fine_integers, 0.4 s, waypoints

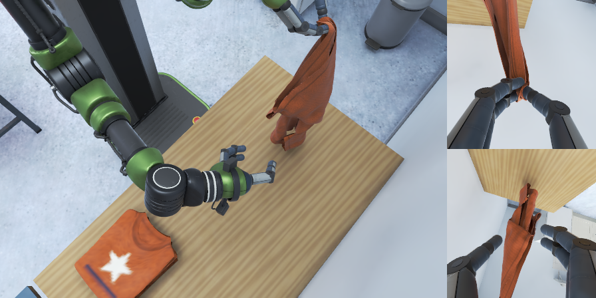R 634 -106 350, 0 79 -61, -93 -23 -30, 60, tips 0 -39 145, 12 38 147, -12 37 147. L 588 104 576, 73 31 -61, -17 95 27, 0, tips 0 4 145, 12 -4 146, -12 -7 147. Base. Camera 749 -345 1102, -23 26 -94, 74 67 1
63392,-10581,35036,-19185,12903,6304,5955,0,-3900,14525,1151,3783,14670,-1152,3747,14694,58846,10371,57618,-537,22635,4045,0,0,391,14521,1152,-417,14634,-1151,-670,14742,0,0,0

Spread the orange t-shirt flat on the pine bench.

63366,-10599,35023,-19174,12900,6306,6009,0,-3961,14573,1152,3830,14699,-1151,3829,14724,59240,10581,57632,-656,22855,4171,0,0,-2893,12136,1152,2204,13086,-1152,2176,13071,0,-10,-1
